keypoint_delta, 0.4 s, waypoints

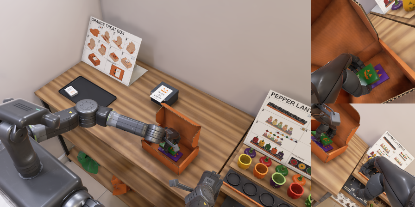R 185 1005 482, 8 98 16, 49 -18 85, 55, tips 15 12 124, 21 82 125, 4 82 126, -13 82 122, -27 85 109. L 69 1106 737, 0 100 0, -67 0 -75, 47, tips 15 -12 124, 21 -73 125, 4 -74 125, -12 -74 122, -27 -70 109. Base. Camera 1958, 0 74 68, 100 1 0

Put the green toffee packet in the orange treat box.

R501500499501499504497501497t500500500i500500500m500500499r500500500l500499500 L499523501512501511492501489t502480498i499509499m500506498r499502500l500499500 B500500500
